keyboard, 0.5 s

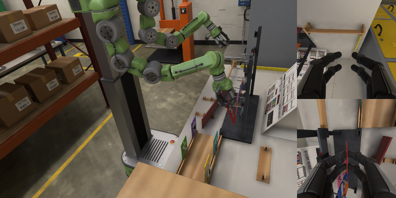R 298 695 872, 27 95 -14, -85 30 43, 0, tips 19 -4 146, 18 8 146, -18 7 146, -18 -5 146. L 464 634 1480, 57 77 -30, 46 0 89, 24, tips 19 20 147, 18 -20 147, -18 -20 147, -18 20 147. Base. Camera 863, -10 56 82, 99 17 0

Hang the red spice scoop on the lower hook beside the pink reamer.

R> d24 f5 s12 k5 l9
